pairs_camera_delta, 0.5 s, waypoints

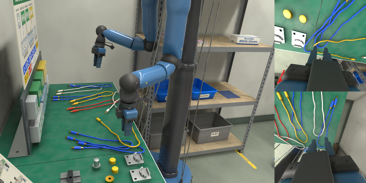R -269 -177 1507, -19 93 31, -59 -36 73, 30. L -46 163 943, -7 87 49, -37 -48 80, 24. Base. Camera 613, 7 -92 -39

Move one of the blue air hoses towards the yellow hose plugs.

R: position x=+69 y=+62 z=+36 rotation rx=+5.9 ry=+23.5 rz=-5.4 grip=+3 | L: position x=-66 y=-36 z=-10 rotation rx=-7.7 ry=+17.6 rz=+25.1 | base forward=+0 left=+0 turn_left=+0.0
